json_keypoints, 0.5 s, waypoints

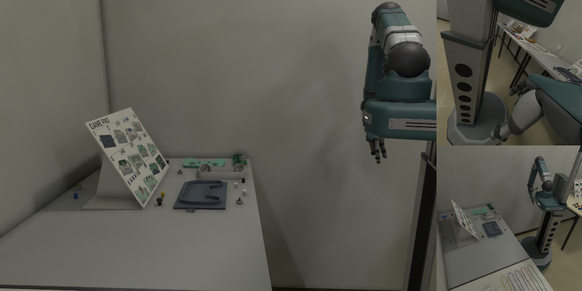R 56 -270 849, -34 12 -93, 34 94 0, 55, tips 15 -1 124, 15 94 125, 6 44 74. Base. Camera 234 1044 1178, 35 -91 -23, -93 -36 -1
{"arm": {"points": [96.5, -284.3, 961.0, 43.4, -305.1, 849.0, 68.5, -234.8, 849.0], "thumb": [15.2, -0.9, 124.4], "index": [14.9, 93.8, 125.4], "middle": [6.2, 43.7, 74.0]}, "base": [0.0, 0.0, 0.000]}

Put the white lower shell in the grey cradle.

{"arm": {"points": [97.8, -284.2, 961.8, 44.4, -305.2, 850.0, 69.4, -234.7, 849.8], "thumb": [15.2, -1.1, 124.3], "index": [15.0, 94.0, 125.4], "middle": [6.2, 43.7, 74.7]}, "base": [131.4, 11.8, 0.182]}
